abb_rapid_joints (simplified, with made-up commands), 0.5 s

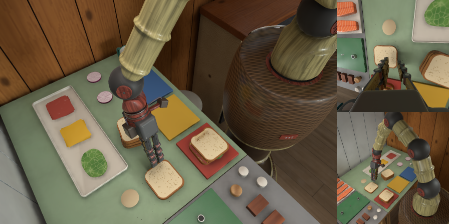R joints 70 27 29 93 25 38 -40, 285 -480 85, 22 17 -96, -75 -61 -27, 26. Torso joints 291. Base. Camera 616 -441 759, -59 2 -80, 3 100 0
MoveAbsJ [69.8,27.4,29.0,93.3,25.4,37.7,-40.2], v10, fine, tool0;
g_MoveTo 26.0;
Set_torso [291.3];
Set_base [0.0,0.0,0.0];

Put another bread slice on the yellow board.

MoveAbsJ [69.6,28.1,28.7,92.5,25.2,38.1,-39.7], v20, fine, tool0;
Set_base [0.1,-0.2,0.0];
